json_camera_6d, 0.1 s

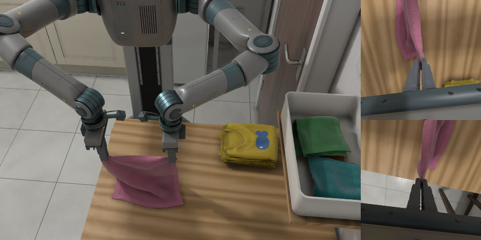R -258 122 1254, 2 66 75, -4 75 -66, 4. L -28 128 1248, 1 66 75, 3 -75 66, 6. Base. Camera 1184, -1 -68 -74
{"right": {"position": [-0.258, 0.122, 1.254], "rotation": [0.999, 0.015, -0.036, -0.035, 0.751, -0.659], "gripper": 0.004}, "left": {"position": [-0.028, 0.128, 1.248], "rotation": [-0.999, -0.020, 0.026, 0.033, -0.753, 0.657], "gripper": 0.006}, "base": [0.000, 0.000, 0.000]}

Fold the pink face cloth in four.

{"right": {"position": [-0.293, 0.104, 1.218], "rotation": [0.998, 0.033, -0.055, -0.061, 0.740, -0.670], "gripper": 0.002}, "left": {"position": [-0.062, 0.115, 1.208], "rotation": [-0.998, -0.039, 0.045, 0.059, -0.736, 0.675], "gripper": 0.007}, "base": [0.000, 0.000, 0.000]}
